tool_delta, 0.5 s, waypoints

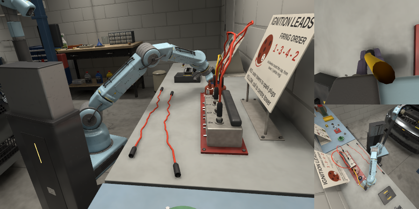R 322 372 1226, 59 80 12, -10 22 -97, 17. Base. Camera 409, -3 37 93, 100 9 0

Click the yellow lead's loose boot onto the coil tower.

R513498477499500498483 B500500500
